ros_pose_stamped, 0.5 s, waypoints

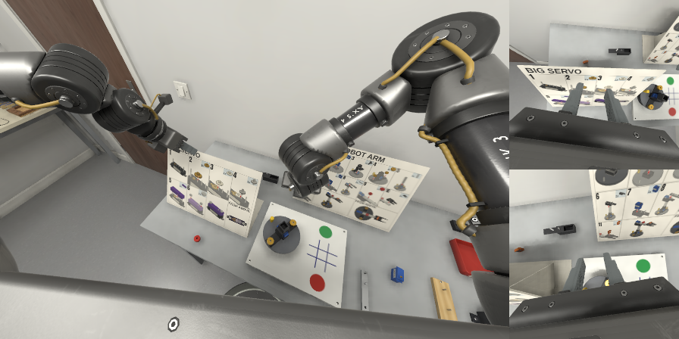R 483 -113 226, 49 -9 -86, -18 -98 1, 34. L 508 258 354, 43 -25 -87, -50 -87 0, 40. Base. Head 5 50. Camera 127 10 727, 64 6 -77, 9 -100 0
right_pose: {position: {x: 0.4834, y: -0.1125, z: 0.2259}, orientation: {x: 0.962, y: -0.085, z: 0.259, w: 0.026}}
right_gripper: {position: 0.0342}
left_pose: {position: {x: 0.5082, y: 0.2585, z: 0.3544}, orientation: {x: 0.934, y: -0.247, z: 0.250, w: 0.067}}
left_gripper: {position: 0.0396}
base: {forward: 0.0000, left: 0.0000, turn_left: 0.000}
head: {pan: 0.089, tilt: 0.873}

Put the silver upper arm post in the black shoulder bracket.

right_pose: {position: {x: 0.4834, y: -0.1163, z: 0.2257}, orientation: {x: 0.962, y: -0.085, z: 0.260, w: 0.025}}
left_pose: {position: {x: 0.5080, y: 0.2556, z: 0.3552}, orientation: {x: 0.934, y: -0.248, z: 0.249, w: 0.066}}
base: {forward: -0.0226, left: 0.0024, turn_left: -0.219}
